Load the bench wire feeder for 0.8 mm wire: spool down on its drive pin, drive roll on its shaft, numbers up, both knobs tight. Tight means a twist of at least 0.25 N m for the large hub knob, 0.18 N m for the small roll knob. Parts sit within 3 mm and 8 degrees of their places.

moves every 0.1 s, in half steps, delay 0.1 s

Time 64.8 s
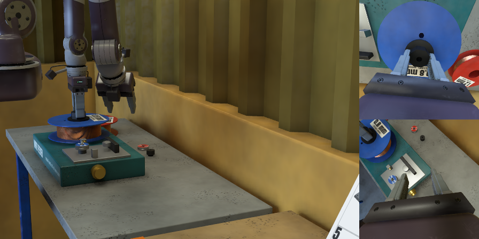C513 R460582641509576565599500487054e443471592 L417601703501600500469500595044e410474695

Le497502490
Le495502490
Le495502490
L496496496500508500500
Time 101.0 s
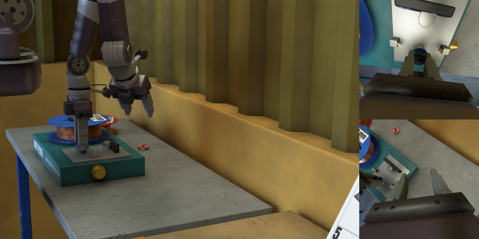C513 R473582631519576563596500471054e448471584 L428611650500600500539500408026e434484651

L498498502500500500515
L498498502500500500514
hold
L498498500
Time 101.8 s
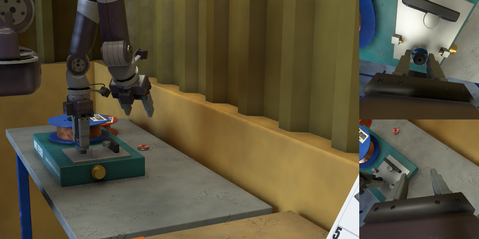C513 R473582631519576563596500471054e448471584 L428611650501600501557500418040e434484651

L498498500500392500500
L500500500500390498500
L498500500500390498500
L498498500498392500500
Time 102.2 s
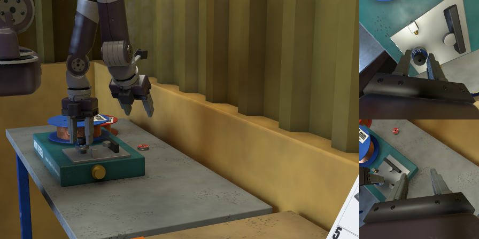C513 R473582631519576563596500471054e448471584 L428611650501600501598500482040e434484651

L498498498498392500500
L498498500500390500500
L498498500500390500500
L498498500500392500500
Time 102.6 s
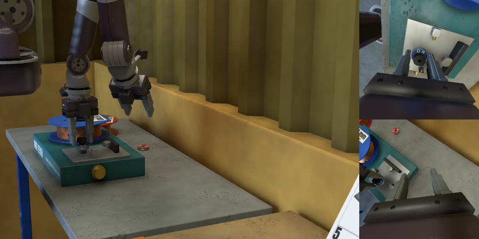C513 R473582631519576563596500471054e448471584 L428611650500600501582499557040e433483651

L498500498500392500500
L498500498500392498500
L498498500500390498500
L498498500498390498500
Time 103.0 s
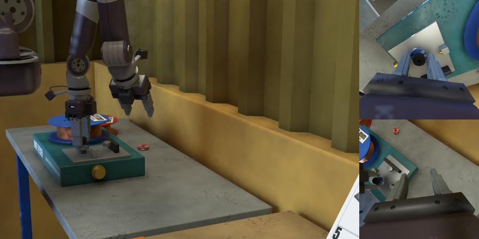C513 R473582631519576563596500471054e448471584 L428611650500600501518499598040e433484651

L498498500498392500500
L498498500500392500500
L498498500500392500500
L498500498500390498500
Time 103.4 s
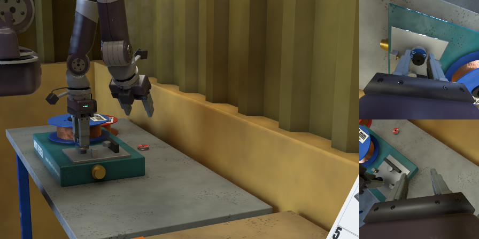C513 R473582631519576563596500471054e448471584 L428611650500600501443499582040e432483651

L498500498500390498500
L500498500498392498500
L498498500498392498500
L498498500500392500500
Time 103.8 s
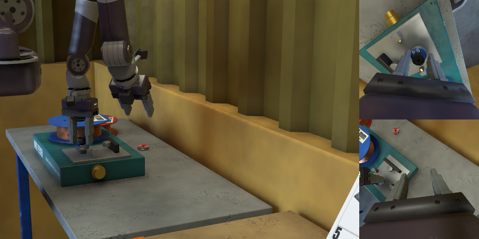C513 R473582631519576563596500471054e448471584 L428611650500600501402500518040e432483651

L498498500500398500500
L500498500500434498500
L498498500500474498500
L498498498500496500500
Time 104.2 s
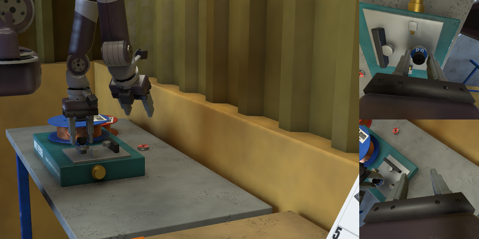C513 R473582631519576563596500471054e448471584 L428611650501600501408501461040e431483651

hold
hold
L498500500500500500460
hold
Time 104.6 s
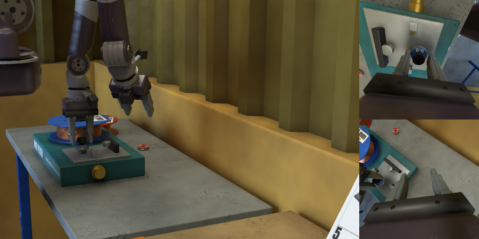C513 R473582631519576563596500471054e448471584 L428611650500600501408501460040e431483651

hold
hold
L496498500500508500500
L496498500500548500500
L496498500500588500500
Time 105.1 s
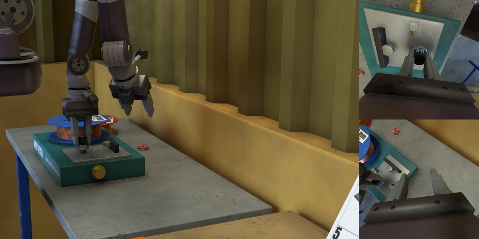C513 R473582631519576563596500471054e448471584 L428611650501600501408501462026e431483651

L496498500500610502500
L496498500500616502500
L496498500502616502500
L496498500502616502500
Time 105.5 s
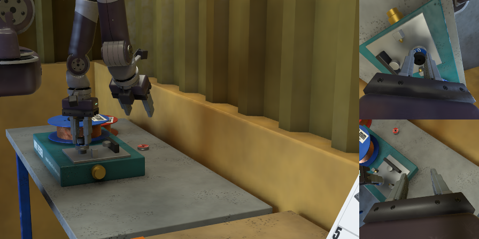C513 R473582631519576563596500471054e448471584 L428611650501600500405501532026e431483651

L496498500502616502500
L494498500502616502500
L494498500502614502500
L494498500502614502500
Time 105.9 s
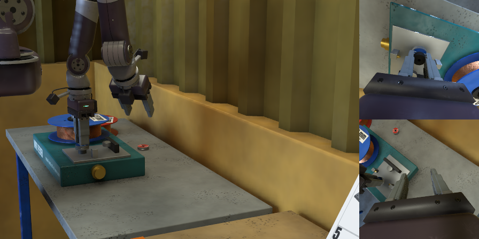C513 R473582631519576563596500471054e448471584 L428611650501600500459500591026e432483651

L494498500502616502500
L494498500504616500500
L494498502504616500500
L494498502504614500500
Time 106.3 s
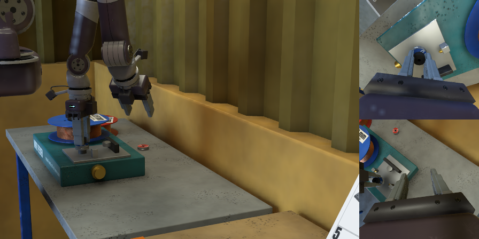C513 R473582631519576563596500471054e448471584 L428611650501600500540500592026e432483651

L494498502504614500500
L496498502504616500500
L496498502502616500500
L496498502502616500500
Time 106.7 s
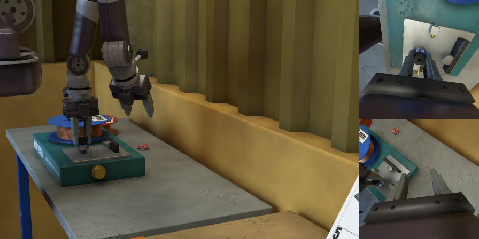C513 R473582630519576563596500471054e448471584 L428611650500600500595500532026e432483651

L496498502502614500500
L496498502502612500500
L496498502502594500500
L496498502502572500500
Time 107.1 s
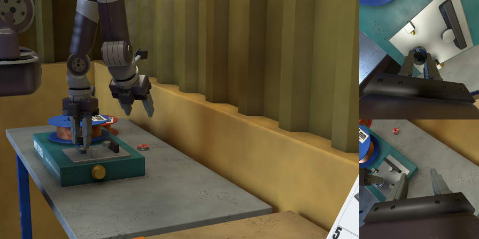C513 R473582630519576563596500471054e448471584 L428611650500600500588500453026e432484651

L496498502502554500500
L496498500500544500500
L496498500500528500500
hold
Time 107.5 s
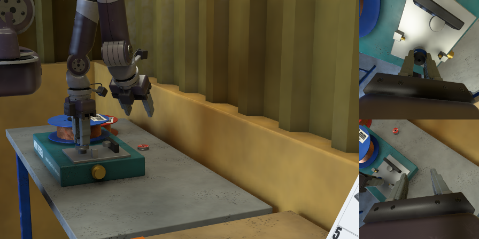C513 R473582631519576563596500471054e448471584 L428611650500600501563500422027e433484651

hold
hold
L496498500500526500500
L496498500500546500500
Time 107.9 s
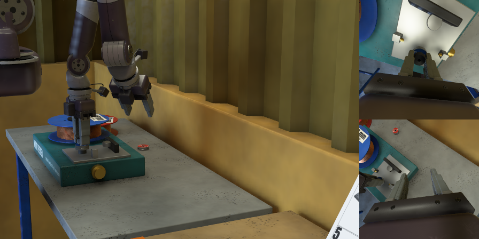C513 R473582631519576563596500471054e448471584 L428611650501600501559500419026e433484651

L496498500500538500500
hold
hold
L496498500500504500515
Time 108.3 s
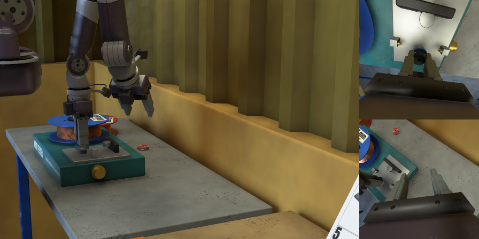C513 R473582631519576563596500471054e448471584 L428611650501600500542500409027e433484651

L496498500500504500514
hold
hold
L500494500
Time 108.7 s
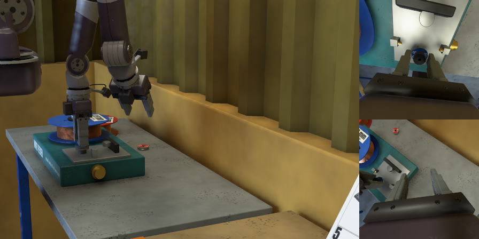C513 R473582631519576563596500471054e448471584 L428611650501600500540500408041e433483651

L506472500500500498500
L516448501502500494500
L528438504503498482500
L542438505504496470500
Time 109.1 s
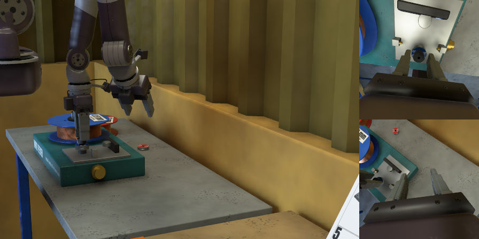C513 R473582631519576563596500471054e448471584 L429607650502600500540500408041e430478651

L550444507505496464500
L558448508505496460500
L562452508505496460500
L564454508503496462500
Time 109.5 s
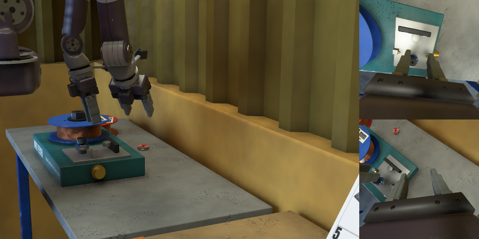C513 R473582631519576563596500471054e448471584 L438595652522597504541494409041e424468650

L564454508503496462500
L564454508503496462500
L558456508504496466500
L552460506504496472500
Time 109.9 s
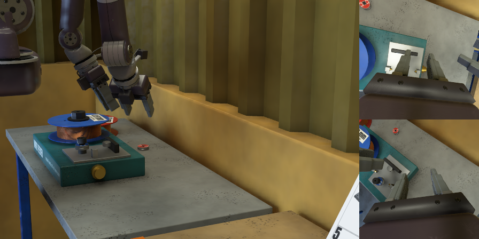C513 R473582631519576563596500471054e448471584 L453584654550586507541484410041e420465649

L532474504501498482500
hold
hold
hold
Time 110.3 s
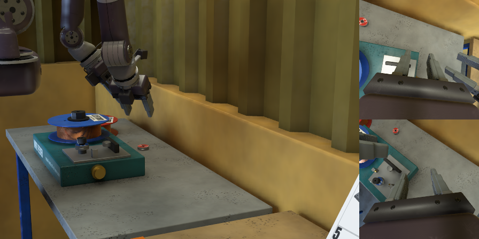C513 R473582631519576563596500471054e448471584 L460579655561579509540479411041e420464649

hold
hold
L498498498
hold
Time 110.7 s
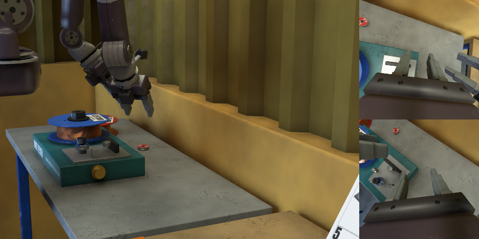C513 R473582631519576563596500471054e448471584 L460579655561579509540479411041e420464649

hold
hold
hold
